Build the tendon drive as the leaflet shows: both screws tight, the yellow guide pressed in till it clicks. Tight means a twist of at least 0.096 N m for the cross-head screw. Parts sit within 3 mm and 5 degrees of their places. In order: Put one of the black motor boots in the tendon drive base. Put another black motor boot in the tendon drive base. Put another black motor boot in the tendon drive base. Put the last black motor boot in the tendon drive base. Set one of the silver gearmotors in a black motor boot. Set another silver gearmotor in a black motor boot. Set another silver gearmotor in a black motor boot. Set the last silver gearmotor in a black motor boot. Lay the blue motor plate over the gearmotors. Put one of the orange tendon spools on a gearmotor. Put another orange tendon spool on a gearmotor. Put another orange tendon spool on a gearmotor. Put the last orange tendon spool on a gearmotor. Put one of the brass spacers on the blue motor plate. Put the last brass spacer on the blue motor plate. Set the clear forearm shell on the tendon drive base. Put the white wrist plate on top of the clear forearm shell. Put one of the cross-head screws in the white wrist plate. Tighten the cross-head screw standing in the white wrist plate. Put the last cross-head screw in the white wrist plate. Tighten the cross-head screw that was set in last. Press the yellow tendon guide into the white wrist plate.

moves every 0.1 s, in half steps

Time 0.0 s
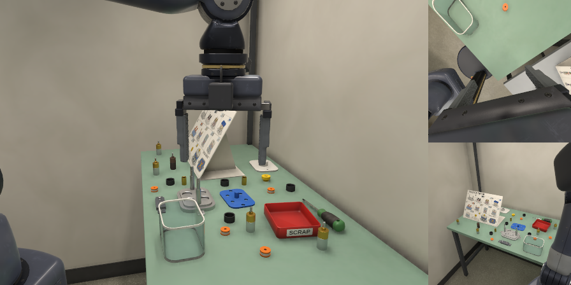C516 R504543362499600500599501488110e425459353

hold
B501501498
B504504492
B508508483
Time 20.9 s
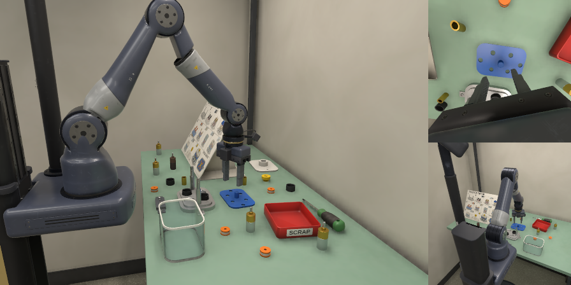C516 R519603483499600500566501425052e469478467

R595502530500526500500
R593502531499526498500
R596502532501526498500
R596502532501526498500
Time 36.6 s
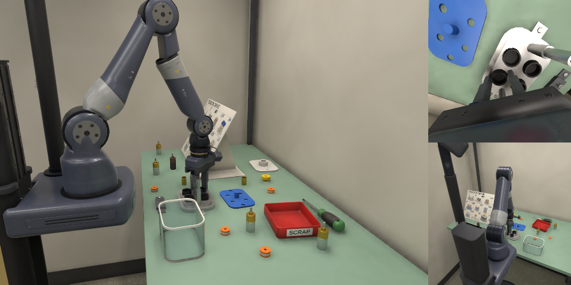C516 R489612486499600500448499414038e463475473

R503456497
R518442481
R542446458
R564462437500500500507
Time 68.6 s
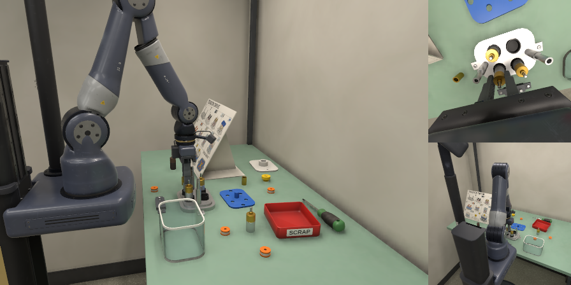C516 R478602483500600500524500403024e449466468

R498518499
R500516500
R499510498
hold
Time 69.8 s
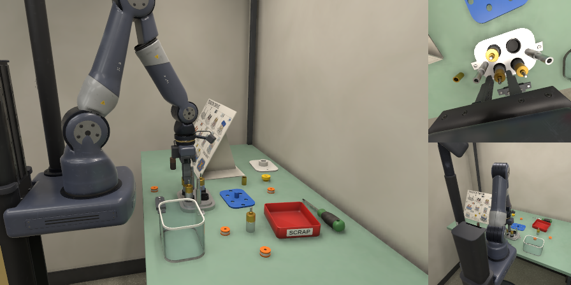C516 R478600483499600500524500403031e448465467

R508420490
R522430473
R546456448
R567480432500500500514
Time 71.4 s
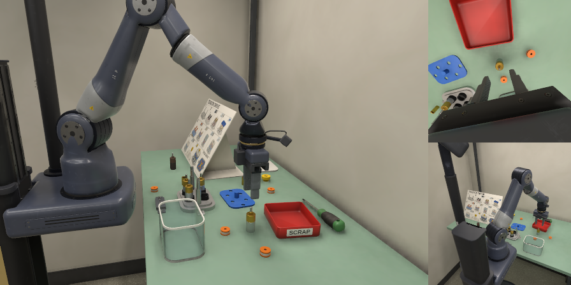C516 R525591434500600501524501403045e465473442

hold
hold
hold
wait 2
R499500502
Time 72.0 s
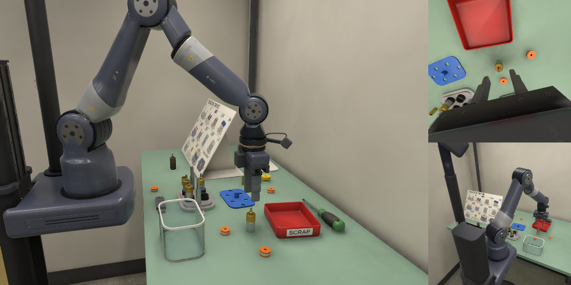C516 R526591434500600501523501403045e466473442

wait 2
R498498499
hold
R498502501
R498520501
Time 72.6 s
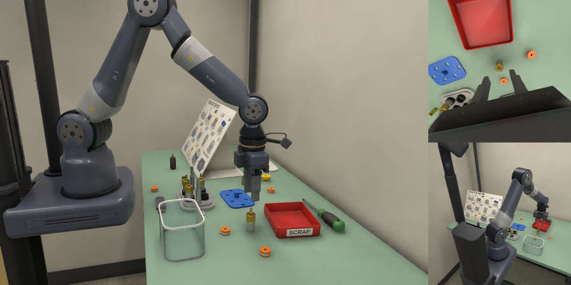C516 R526592434500600501523500403045e466473442

R498540501
R498546501501500502500
R499542502
R498540501
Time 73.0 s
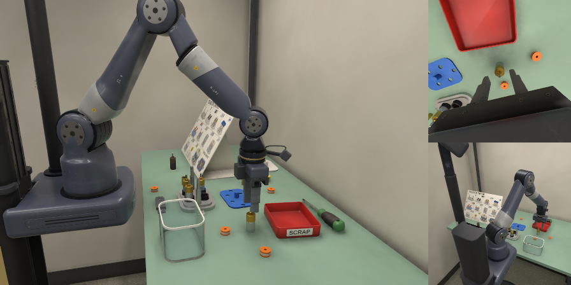C516 R525601434499600501523501403045e471478441

R498538501
R498534499
R498530501
R498516501
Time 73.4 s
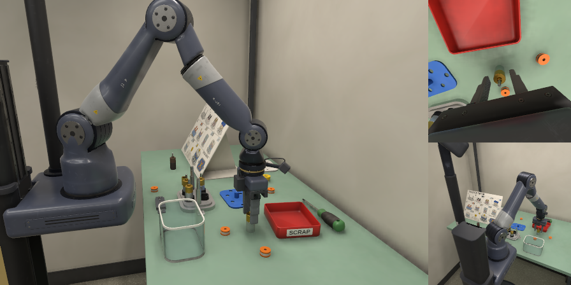C516 R525608434499600501523501403045e476482441

R500504500
hold
R498498499500500500460
R498498499500500500460
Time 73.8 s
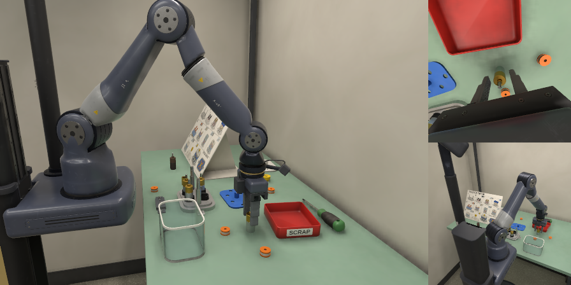C516 R525609434499600501523501403040e476482441

R498498501500500500460
hold
hold
hold
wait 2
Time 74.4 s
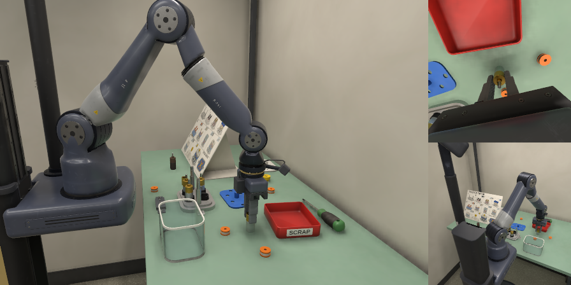C516 R525609434499600501523501403024e476482441

R496470501
R490442509
R469438537
R447456564
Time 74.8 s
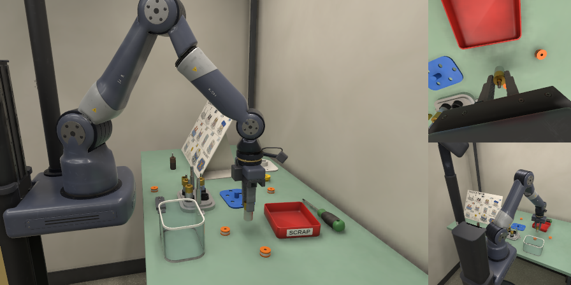C516 R522600438499600501523501403024e470476443

R434470578
R429480583500498500500
R430486585
R430488585
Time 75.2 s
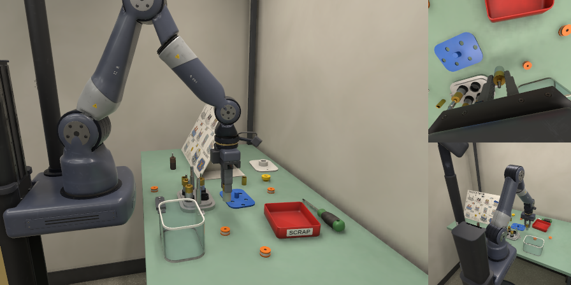C516 R508595456500600500524500403024e458468452

R431486583
R434486578
R446490562
R464494543
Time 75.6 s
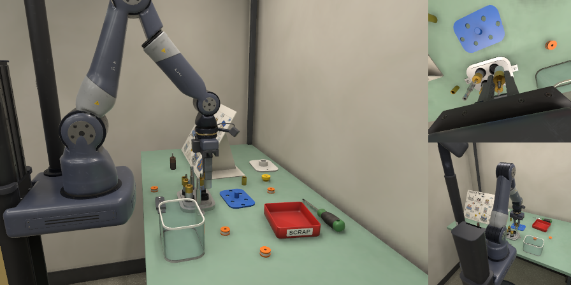C516 R494593472500600499524499403024e449464459

R481496522
hold
hold
hold
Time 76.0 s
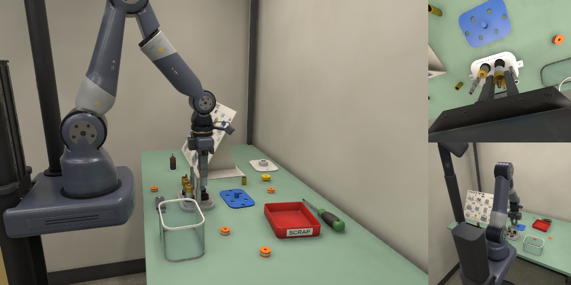C516 R492592474499600500524500403024e447464460

hold
hold
hold
R501500498
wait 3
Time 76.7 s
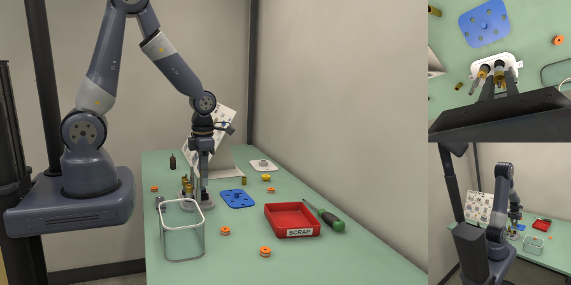C516 R492593474499600500524500403024e447464460

R498520501
R498542501
R500544500
R499532498
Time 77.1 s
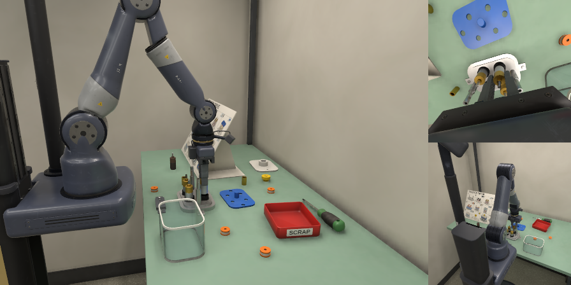C516 R492600474499600500524500403024e453467462

R498522499
R499518498
R500518500
R500518500
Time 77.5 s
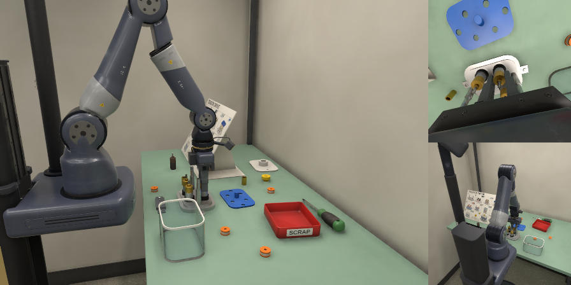C516 R492605475499600500524500403024e458469463

hold
R498504499
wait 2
R499504498500500500510
R499504498500500500507
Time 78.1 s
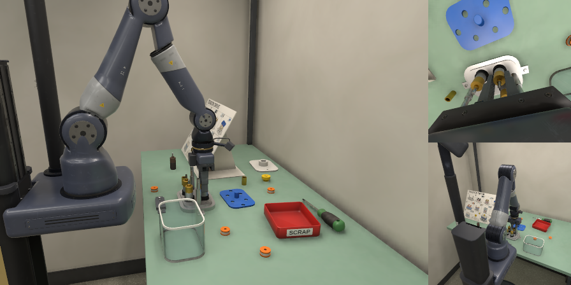C516 R492605474499600500524500403025e459470464

hold
R498500499
R498484499
R500458500
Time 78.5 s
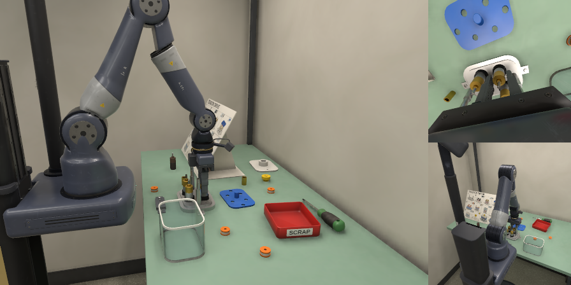C516 R492605474499600500524500403031e458469463

R509444502
R524446506500498500500
R547470514500496500500
R572506522500494500500
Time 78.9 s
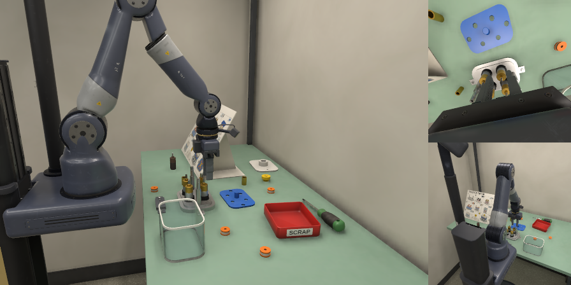C516 R498595476500600500526500403031e452466462

R584530527500494500505
R586536529
R575530523499496498500
R556522516
